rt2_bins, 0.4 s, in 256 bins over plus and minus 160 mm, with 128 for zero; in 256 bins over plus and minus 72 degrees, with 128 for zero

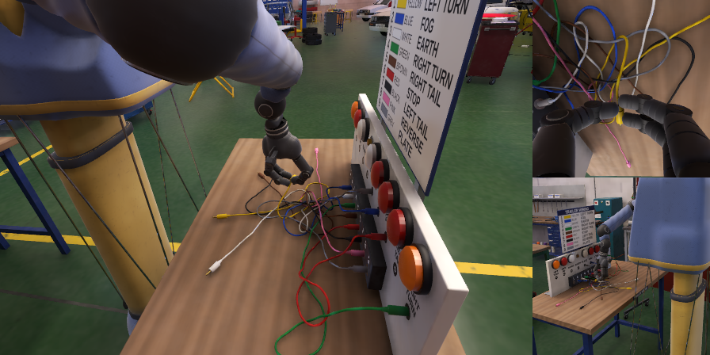R 558 -87 77, 16 19 -97, -94 34 -9, 1, tips 0 -15 160, 15 5 160, -15 12 161. Base. Camera 624 -799 538, -16 83 -53, 99 16 -6

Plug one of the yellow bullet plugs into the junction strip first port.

0 156 150 122 128 129 72 255 128 128 128 128 128 128 128 128 128 128 128 128
